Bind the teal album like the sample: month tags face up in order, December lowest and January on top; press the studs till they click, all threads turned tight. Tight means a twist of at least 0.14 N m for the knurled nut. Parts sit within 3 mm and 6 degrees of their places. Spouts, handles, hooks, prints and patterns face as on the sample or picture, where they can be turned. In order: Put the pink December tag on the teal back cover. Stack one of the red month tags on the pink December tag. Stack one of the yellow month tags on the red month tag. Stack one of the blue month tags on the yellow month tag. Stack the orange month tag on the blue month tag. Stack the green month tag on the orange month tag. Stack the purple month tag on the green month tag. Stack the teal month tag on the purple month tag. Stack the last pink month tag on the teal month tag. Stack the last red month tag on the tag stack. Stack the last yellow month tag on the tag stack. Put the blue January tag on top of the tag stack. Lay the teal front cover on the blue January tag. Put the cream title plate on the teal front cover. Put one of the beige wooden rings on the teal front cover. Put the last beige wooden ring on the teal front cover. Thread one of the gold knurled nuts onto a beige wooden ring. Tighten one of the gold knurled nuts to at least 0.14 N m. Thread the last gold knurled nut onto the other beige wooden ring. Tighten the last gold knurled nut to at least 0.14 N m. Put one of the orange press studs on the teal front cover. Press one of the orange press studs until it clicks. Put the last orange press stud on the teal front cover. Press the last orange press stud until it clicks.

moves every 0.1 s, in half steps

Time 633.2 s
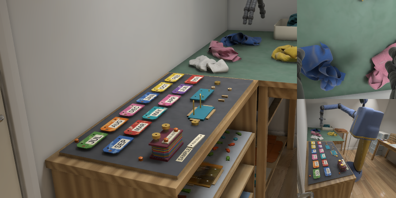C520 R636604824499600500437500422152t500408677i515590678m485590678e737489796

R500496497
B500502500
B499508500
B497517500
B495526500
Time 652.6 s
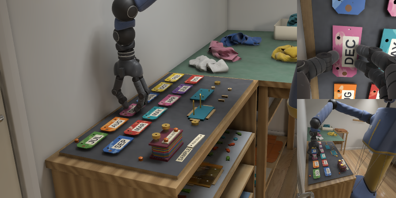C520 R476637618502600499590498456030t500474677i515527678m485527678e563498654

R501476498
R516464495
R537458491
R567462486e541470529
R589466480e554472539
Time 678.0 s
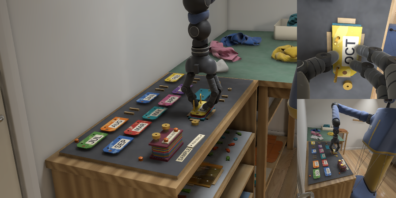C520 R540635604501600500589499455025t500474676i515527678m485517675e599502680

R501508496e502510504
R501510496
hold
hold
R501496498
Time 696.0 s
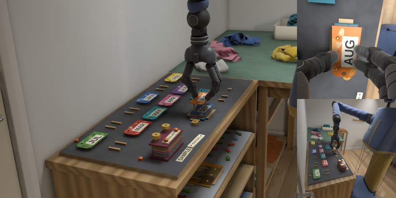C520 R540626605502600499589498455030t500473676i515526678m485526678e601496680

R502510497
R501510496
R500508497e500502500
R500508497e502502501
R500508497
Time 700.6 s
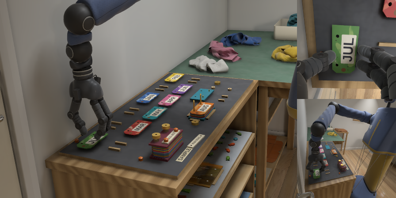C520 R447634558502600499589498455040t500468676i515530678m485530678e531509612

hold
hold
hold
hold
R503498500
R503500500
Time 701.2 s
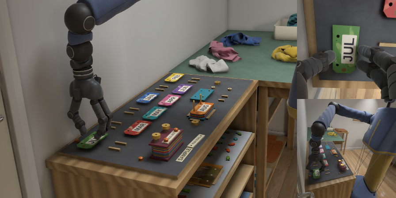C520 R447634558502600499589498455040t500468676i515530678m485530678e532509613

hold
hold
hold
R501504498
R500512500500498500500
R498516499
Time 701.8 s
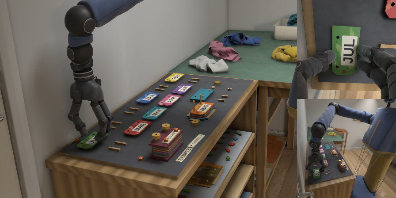C520 R447636559502600499590498456040t500468676i515530678m485530678e531510613

R498514499
R501508498
hold
hold
Rt500504500i500495500m500495500
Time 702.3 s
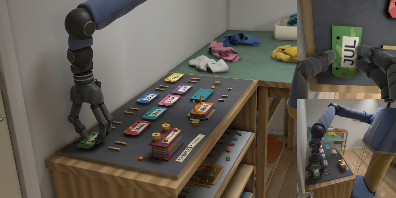C520 R447638559502600499590498456040t500468676i515530678m485530678e531512613

hold
Rt500504500
R501500498t500505500i500495500m500495500
Ri500500499m500501500
Rt500505500i500500499
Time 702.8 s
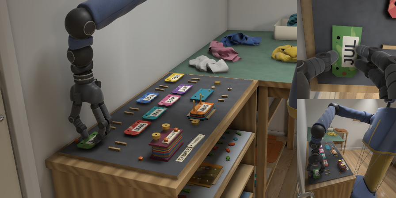C520 R447638559501600499590498456031t500473676i515527678m485527678e531511613

Rt500505500
Rt500504500
Rt500502500i500498500m500497500
Rt500505498i500495499m500494499
Rt500509496i500491498m500491497
Rt500510496m500491497
R501494498
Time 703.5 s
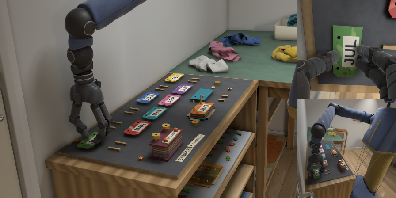C520 R447638559501600499590499456030t500475676i515528678m485528678e531511613

R503482500
R512468504
R530462513
R556466525e530470553
R582476538
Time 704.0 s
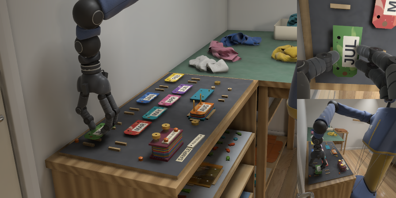C520 R455631562501600500590499456030t500475676i515528678m485528678e535506619

R597482547
R605484550
R605484550
R605484550e565480580
R605484550
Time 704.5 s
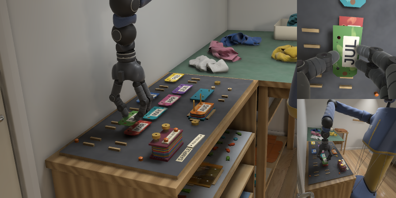C520 R482627576501600499590499456030t500475676i515528678m485528678e551500643

R605482550
R605484550
R605484550
R603486549e578486565
R605488548e582486563
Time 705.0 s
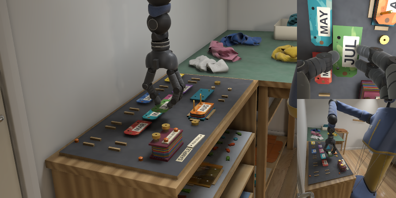C520 R509623589501600499590499456030t500475676i515528678m485528678e572496662

R606490549e586490561
R605494550e590494560
R601494550e590496554
R594496545e588502550
R576498536e574502539
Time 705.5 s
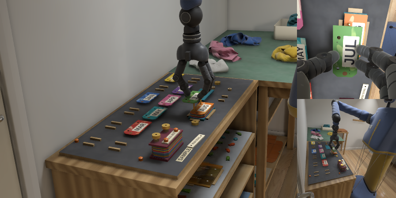C520 R535622602501600499590499456030t500475676i515528678m485528678e595494677

R551498522
R527498511
R510498503
hold
hold
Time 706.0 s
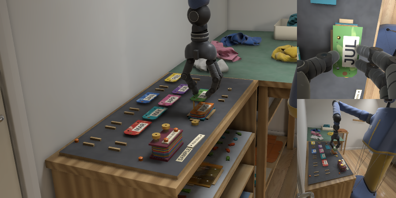C520 R540622605502600499590498456030t500475676i515528678m485528678e602494680

hold
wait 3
R498498496
R498498496502502501500
R498500496
R500502497
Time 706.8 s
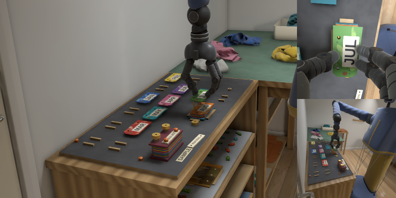C520 R540623605501600500589499455030t500475676i515528678m485528678e602494680

R500506497
R500508497
R500508497
R501508498
R502510497
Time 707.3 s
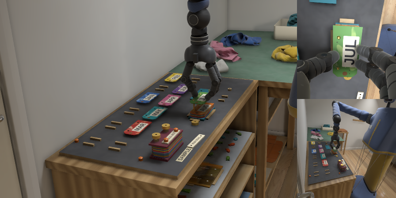C520 R540625605501600500589499455030t500475676i515528678m485528678e601495680

R501510496
R500508497
R500508497
R500510497
R500510497
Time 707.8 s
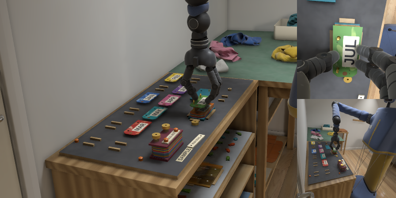C520 R540629605501600500589499455030t500475676i515528678m485528678e600498680

R501510498
R502508497
R502508497
R500508497
R500510497
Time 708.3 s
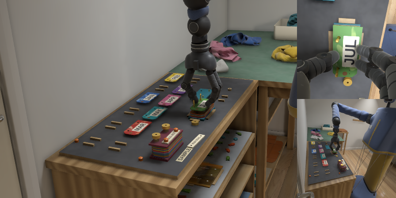C520 R540632605501600499589499455030t500475676i515528678m485528678e600500680

R500510497
R500510497
R501508498e500506500
R501506498e503504502
Re505504504
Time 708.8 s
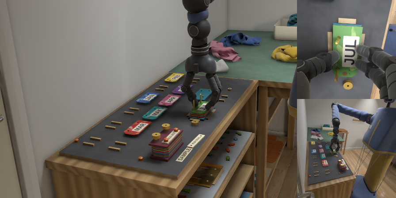C520 R540634605501600500589499455030t500475676i515528678m485528678e599502680

hold
hold
hold
Rt500509497i500493498m500492498
R501492496t500503499i500496499m500496499
R501482496t500496500i500501500m500501500
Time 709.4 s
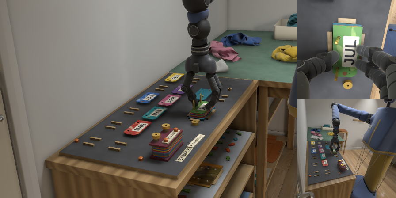C520 R540633604501600500589499455031t500475676i515528678m485528678e599502680

R500470497t500494500i500502500m500502500
R500450500t500493501i500503500m500503500
R499438504t500496500e523458503
R494448521t500499500i500501500e531462506
R489468544
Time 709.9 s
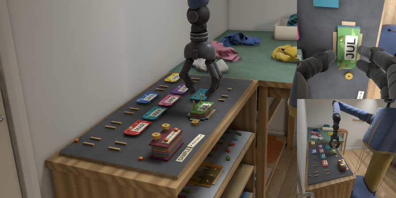C520 R539622608501600500589499455039t500468676i515530678m485530678e603493680

R484486573
R480494595
R478502604
R477508606500500500500e541508516
R476518603e535508514
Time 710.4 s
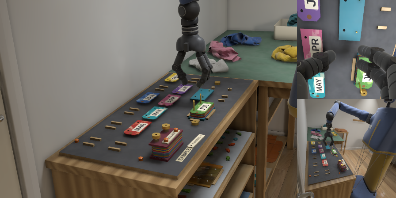C520 R533623634502600499589498455039t500468676i515530678m485530678e615494685

R478526601
R479534600
R480534598
R480534591
R482530579
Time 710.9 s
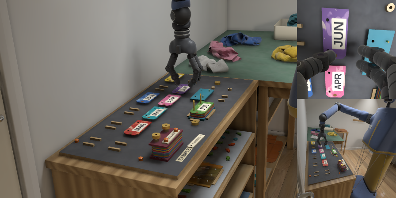C520 R528632659502600498589498455039t500469676i515530678m485530678e620499688

R489520557e499512502
R492510534
R496502512
R499500502
R501498498
hold
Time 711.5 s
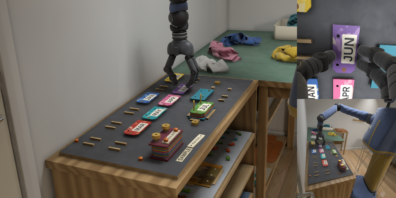C520 R526634666501600499589499455039t500469676i515530678m485530678e620500688

hold
R500504497
R498512499501498498500
R498516499
R500514497
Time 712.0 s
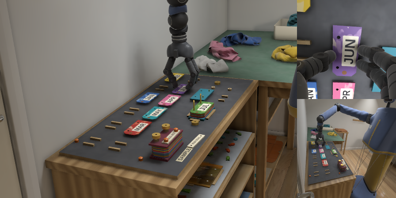C520 R526637667502600499590498456039t500469676i515530678m485530678e618502688

R500508497
hold
hold
Rt500503500i500496500
Rt500504500i500495500
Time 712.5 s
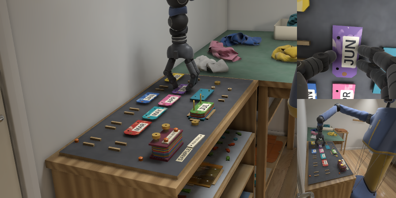C520 R526638667502600500590498456038t500470676i515529678m485531678e618502688

hold
R502500497t500504500i500495500
Rt500505500i500499500
hold
Rt500504500
Rt500504500
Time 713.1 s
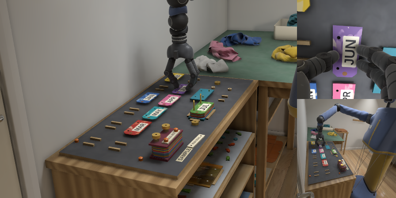C520 R526638667501600500590499456032t500475677i515528678m485530678e618502688

Rt500503499i500496499m500497499
Rt500507498i500493498m500494499
R502500497t500510496i500490497m500491498
R502488497
R502476494
R504462478
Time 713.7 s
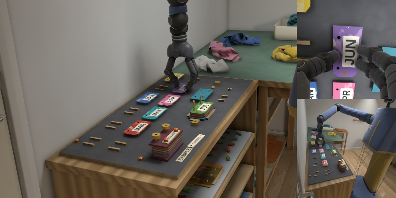C520 R526636667502600500590498456030t500475676i515528678m485528678e619501688

R510456455
R515458428
R519464406e494482495
R523470394e489482494
R523470391e485484493
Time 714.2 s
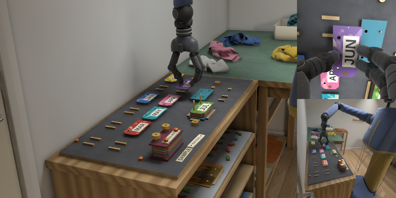C520 R530627648501600500590499456030t500475676i515528678m485528678e619496687

R523474391e480490493
R524478390498502499500e475492490
R524486387
R523490389
R522496396
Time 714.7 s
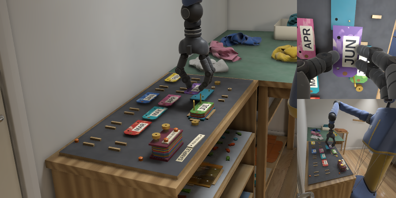C520 R536622620502600500589499455030t500475676i515528678m485528678e610493683

R521498407
R515496431e469502488
R510498457e482500494
R504498478e494500498
hold
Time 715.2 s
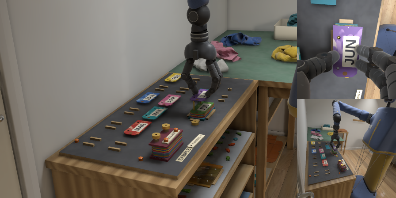C520 R540622604502600500589498455030t500475676i515528678m485528678e601493680

hold
hold
hold
R500500497500500503500
R500504497
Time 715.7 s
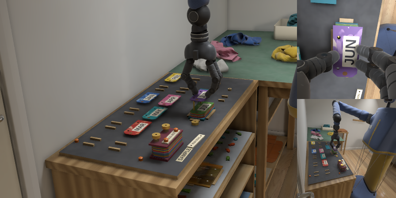C520 R540623604501600499589499455030t500475676i515528678m485528678e602494680

R500508497
R500508497
R500508497
R500508497
R500510497
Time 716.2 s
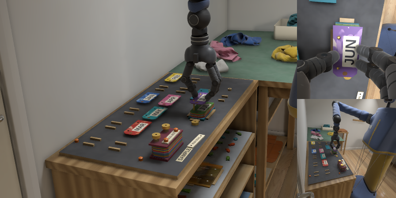C520 R540626604501600499589499455030t500475676i515528678m485528678e601496680

R501510498
R501508498502500501500
R500508497
R500508497
R500508497
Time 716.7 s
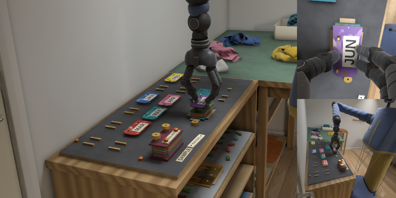C520 R539628605500600500589500455030t500475676i515528678m485528678e600498680

R502508497
R502508497
R500508497
R500508497
R500508497
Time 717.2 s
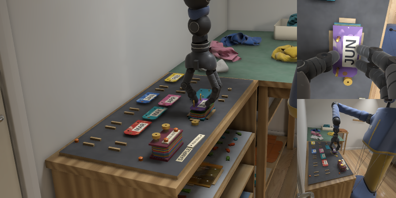C520 R540631604500600500589499455030t500475676i515528678m485528678e600500680

R501508498
R501508498
R502508497
R501504496
hold
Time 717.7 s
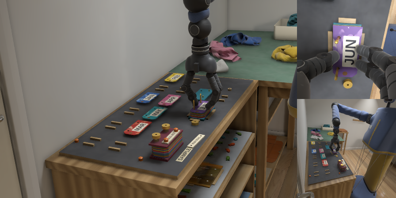C520 R540633604500600500589500455030t500475676i515528678m485528678e599502680

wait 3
Rt500508497i500491497m500494498
R501494498t500502499i500496499m500497500
R500482497t500496500i500501499m500501500
R500468497t500494500i500503500m500502500e507476498
R497448498t500493500m500503500
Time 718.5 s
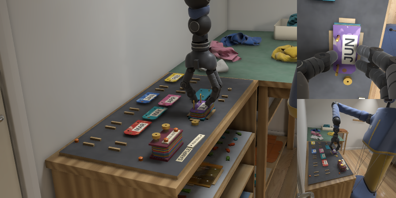C520 R540629604500600500589500455036t500471676i515529678m485529678e600499680

R488438499t500496500
R466452499t500499500
R439476501
R410494502500500497500e450498477
R393502501e438502470
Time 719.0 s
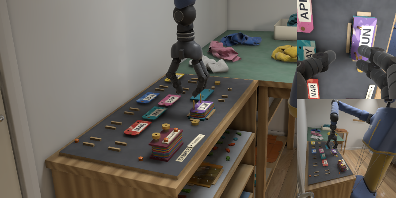C520 R525621605501600499589498455040t500468676i515530678m485530678e595493677

R388516502e431514465
R395532502e434532467
R408546502e439538468
R423552501
R446542501
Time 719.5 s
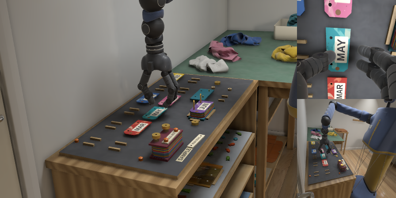C520 R500632607502600499589498455040t500468676i515530678m485530678e577500667

R467526500
R486510499
hold
R500498497500500500500
hold
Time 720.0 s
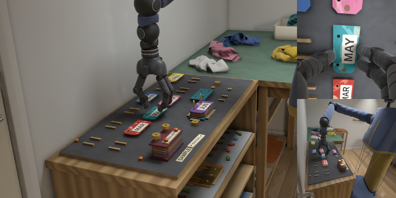C520 R497634607502600499589498455040t500468676i515530678m485530678e574502665

hold
R501506498
R501512498
R501516498
R500516497
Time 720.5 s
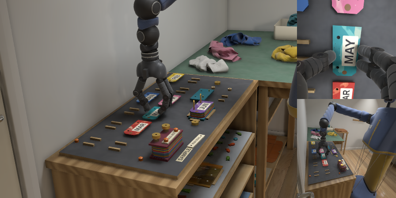C520 R497637607502600499589498455040t500468676i515530678m485530678e574504665

hold
R500502497
hold
Rt500500501
Rt500503501i500496500m500496500
Rt500504500i500495500
